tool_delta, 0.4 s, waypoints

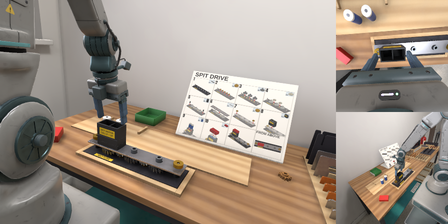R -158 232 591, 8 98 16, 91 -1 -42, 81. Base. Camera 1220, 3 32 95, 100 -9 0

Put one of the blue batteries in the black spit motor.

R550478461501494470489
